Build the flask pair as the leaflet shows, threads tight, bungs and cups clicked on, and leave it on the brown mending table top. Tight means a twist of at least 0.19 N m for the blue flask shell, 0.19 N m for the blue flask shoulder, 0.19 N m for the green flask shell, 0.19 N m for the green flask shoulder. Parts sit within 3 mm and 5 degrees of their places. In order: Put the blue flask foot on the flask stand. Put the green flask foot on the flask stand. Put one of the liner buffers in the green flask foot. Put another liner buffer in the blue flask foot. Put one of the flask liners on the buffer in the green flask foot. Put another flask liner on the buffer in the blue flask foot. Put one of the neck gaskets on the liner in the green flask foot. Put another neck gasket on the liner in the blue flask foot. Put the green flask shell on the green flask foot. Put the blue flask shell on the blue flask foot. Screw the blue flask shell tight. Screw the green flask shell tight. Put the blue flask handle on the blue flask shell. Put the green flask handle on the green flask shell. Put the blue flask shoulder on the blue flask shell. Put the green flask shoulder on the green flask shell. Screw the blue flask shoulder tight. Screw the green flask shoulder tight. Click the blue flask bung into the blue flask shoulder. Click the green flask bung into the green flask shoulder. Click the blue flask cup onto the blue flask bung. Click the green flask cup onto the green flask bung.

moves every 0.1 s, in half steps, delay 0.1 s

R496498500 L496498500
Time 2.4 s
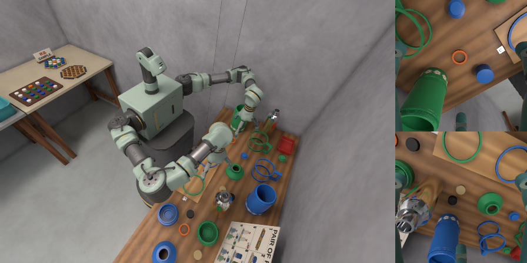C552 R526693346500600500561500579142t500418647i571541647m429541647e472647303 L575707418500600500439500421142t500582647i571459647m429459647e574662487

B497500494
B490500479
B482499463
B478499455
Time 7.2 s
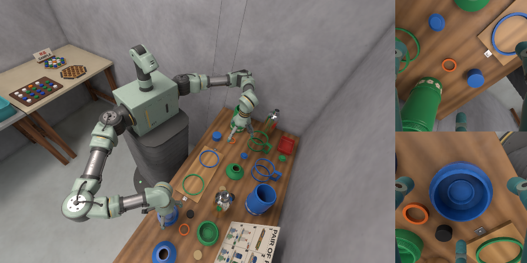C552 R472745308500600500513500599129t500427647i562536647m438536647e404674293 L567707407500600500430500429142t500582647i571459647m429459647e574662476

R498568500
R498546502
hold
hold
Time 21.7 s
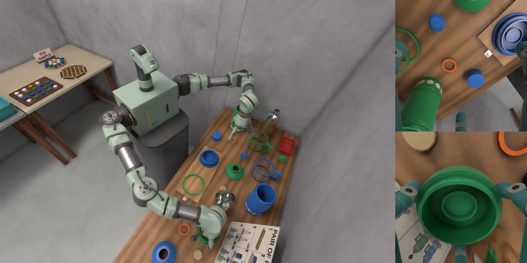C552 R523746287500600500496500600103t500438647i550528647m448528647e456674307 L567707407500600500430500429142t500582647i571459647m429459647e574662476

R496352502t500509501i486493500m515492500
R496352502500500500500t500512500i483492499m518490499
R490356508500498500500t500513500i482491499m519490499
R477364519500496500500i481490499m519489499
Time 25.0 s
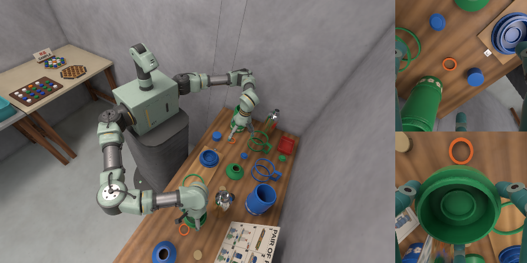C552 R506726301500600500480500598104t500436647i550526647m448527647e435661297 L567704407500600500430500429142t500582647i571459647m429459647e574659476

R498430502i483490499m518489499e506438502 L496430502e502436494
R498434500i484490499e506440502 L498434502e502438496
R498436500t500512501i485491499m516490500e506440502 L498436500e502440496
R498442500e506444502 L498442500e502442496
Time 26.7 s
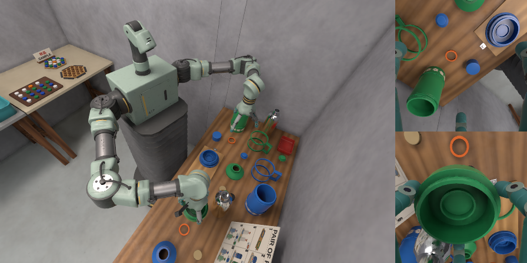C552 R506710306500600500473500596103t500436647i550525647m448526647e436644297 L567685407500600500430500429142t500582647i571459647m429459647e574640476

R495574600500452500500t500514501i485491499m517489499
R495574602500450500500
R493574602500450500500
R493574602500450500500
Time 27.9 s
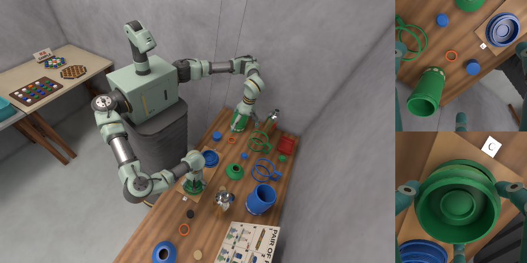C552 R504748349499600500413500549103t500436647i550525647m448526647e452667308 L567685408500600500430500429142t500582647i571459647m429459647e574640476

hold
R498496500500500498500
R498496500
hold
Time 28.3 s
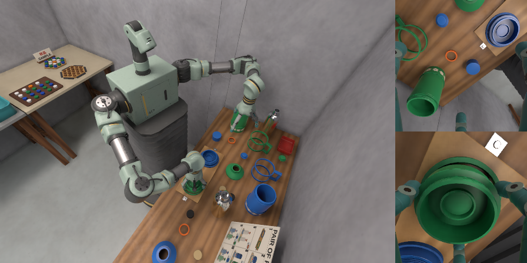C552 R504750349499600500411500546103t500436647i550525647m448526647e452668308 L567684407500600500430500429142t500582647i571459647m429459647e574640476

hold
R494500502
R490502502
R490504502
R492506500
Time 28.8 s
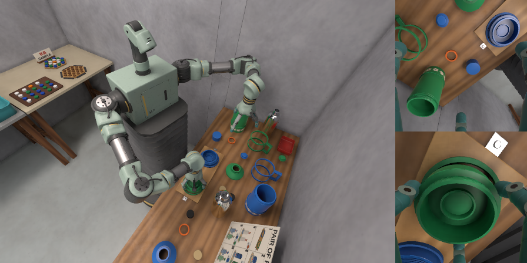C552 R504750350500600500411500546103t500436647i550525647m448526647e452668308 L567685408500600500430500429142t500582647i571459647m429459647e574640476

R496506500
R496508500
R498508502
R498508502i487490499m515489499
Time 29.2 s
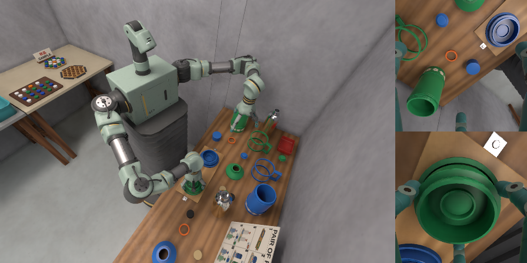C552 R503751349500600500411500546103t500436647i550525647m448526647e451669308 L567685408500600500430500429142t500582647i571459647m429459647e574640476

R498506500
R498504500
hold
hold
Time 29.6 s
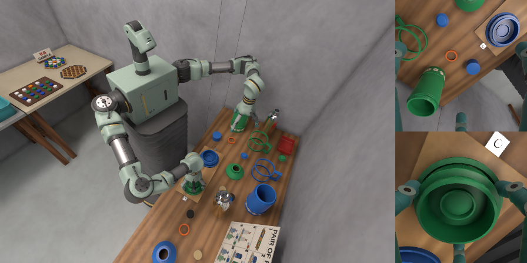C552 R503753350500600500411500546103t500436647i551525647m448526647e452670309 L567685408500600500430500429142t500582647i571459647m429459647e574640476

hold
Rt500507501i494495500m507494500
Rt500501500i499500500m500500501
Rt500499500i501501500m499501500
Rt500498500i502501500m498501500
Rt500496500i503501500m497501500
R496494500t500493500i508506500m494505500
R496470500i510508500m492507500
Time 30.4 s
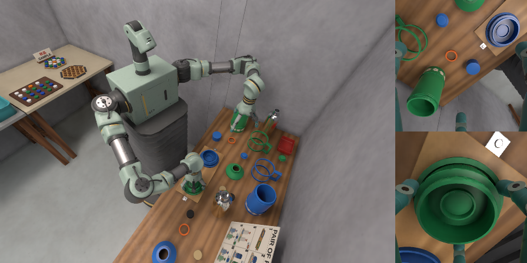C552 R504753350500600500411500546109t500432647i553526647m445527647e452670309 L567685408500600500430500429142t500582647i571459647m429459647e574640476

R498446500t500497499i507507499m494507499
R498430500t500500499i503505499
R498434500t500501500
R496454500t500501500
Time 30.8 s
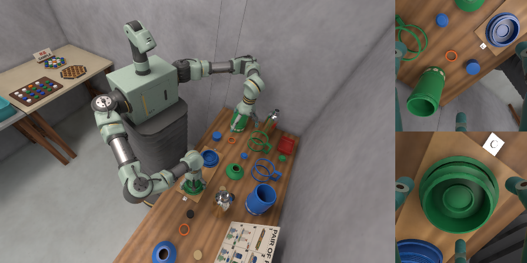C552 R504747350500600500411500546127t500427646i562534647m438535647e452666307 L567685407500600500430500429142t500582647i571459647m429459647e574640476

R498474500m500501500
hold
hold
hold
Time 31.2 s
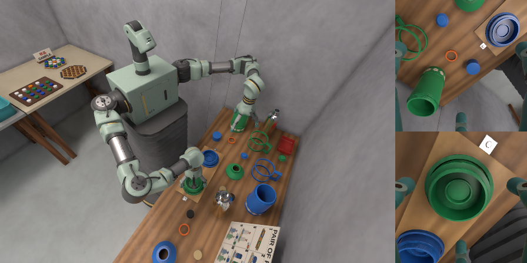C552 R504741350500600500411500546127t500428647i562536646m438536647e452662306 L567684408500600500430500429142t500582647i571459647m429459647e574640476

R495492476t500504500i496498500m504498500
R493486446t500512500i489494500m510494500
R490480409i489494500m510494500
R489478385t500508500i489494500m510494500
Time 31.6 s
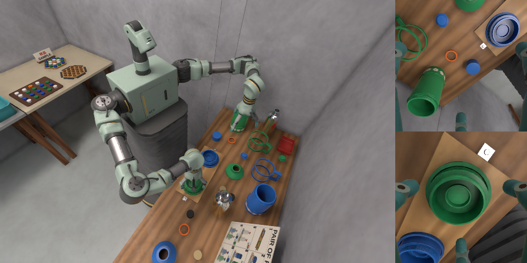C552 R503740345500600500411500546112t500436647i555532646m444532647e450661305 L567685408500600500430500429142t500582647i571459647m429459647e574640476

R490482373t500504500i489494500m511494500
R490490369t500504500i489494500m511494500
R490504371t500506500i489494500m510494500
R490516381t500508500i490494500m510494500
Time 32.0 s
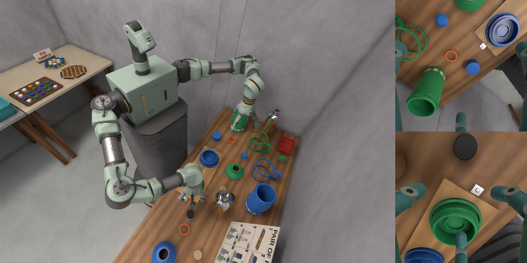C552 R502738325500600500411500546088t500443647i542525646m457525647e441657300 L567684407500600500430500429142t500582647i571459647m429459647e574640476

R490530407t500509500i491495500m510494500
R493538440t500509500i496497500m504498500
R495530470t500512500i497498500m504498500
R497516488t500501500m502499500
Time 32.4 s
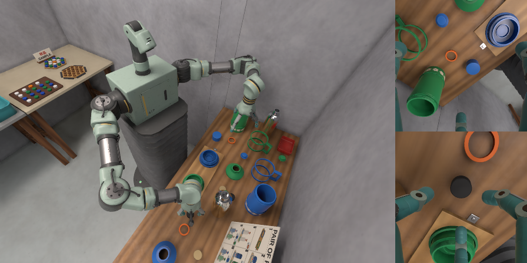C552 R501743310500600500411500546067t500454647i534520647m466520647e436658299 L567684407500600500430500429142t500582647i571459647m429459647e574640476

Rt500507499i488493497m513492497
Rt500504500i499499500m501499500
hold
Rt500502500
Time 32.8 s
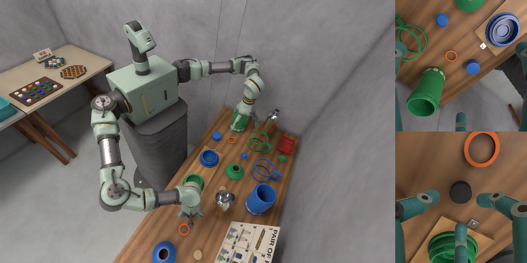C552 R501745309500600500411500546053t500461646i528516646m472516646e436660299 L567684408500600500430500429142t500582647i571459647m429459647e574640476

R498512500
R498536500t500501500
R500558500
R500566502
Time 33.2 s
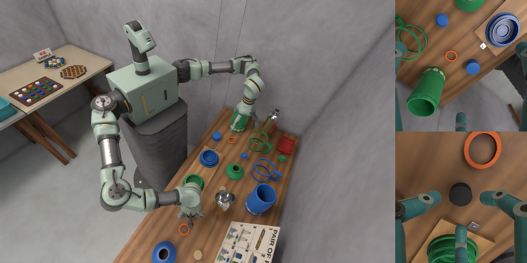C552 R501748309500600500411500546058t500463646i531518646m468518647e436661299 L567684408500600500430500429142t500582647i571459647m429459647e574640476

R498554502
R496532502
R496512500
hold
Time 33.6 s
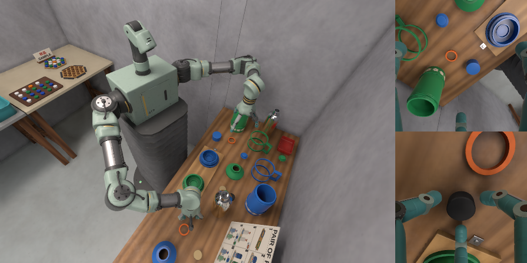C552 R501756309500600500411500546058t500463646i531518646m468518647e437667301 L567685407500600500430500429142t500582647i571459647m429459647e574640476

hold
hold
Rt500508500i493496500m507496500
Rt500512500i490494500m510494500
Rt500512500i490494500m511494500
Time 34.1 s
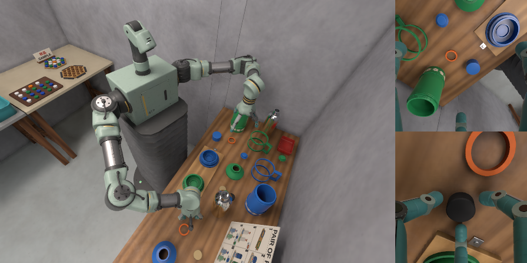C552 R501757309500600500411500546050t500467647i528516647m471517647e437668301 L567684407500600500430500429142t500582647i571459647m429459647e574640476

Rt500502499i497498499m503498499
Rt500505498i492496497m508496497
Rt500509497i488493495m512493495
Rt500511496i486492494m514492494
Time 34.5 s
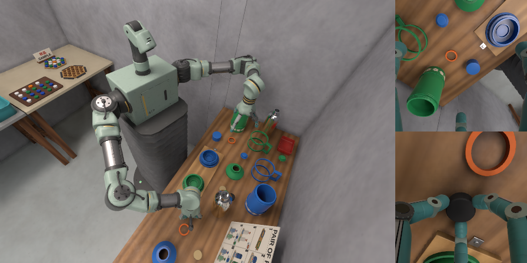C552 R501757309500600500411500546034t500475646i521512646m478512646e437668301 L567684407500600500430500429142t500582647i571459647m429459647e574640476

Rt500510497
hold
hold
R498484504
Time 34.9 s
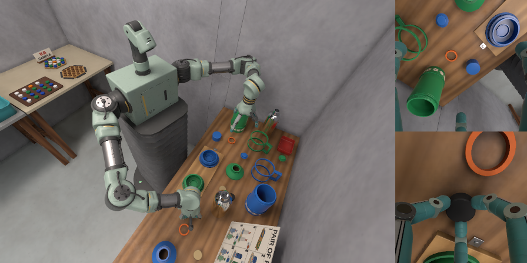C552 R501757309500600500411500546032t500476646i520511645m479512646e437668301 L567684407500600500430500429142t500582647i571459647m429459647e574640476

R499460512
R501434530
R503418558
R504412582
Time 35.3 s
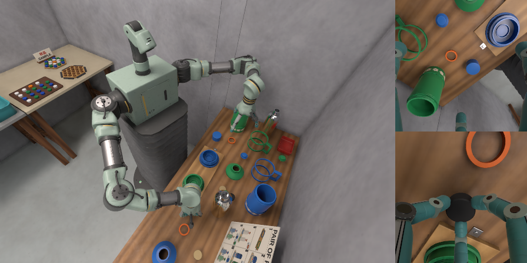C552 R501750311500600500411500546032t500476646i520511645m479512646e437665300 L567684407500600500430500429142t500582647i571459647m429459647e574640476

R505414600502500500500
R505428610
R506448618
R506476622
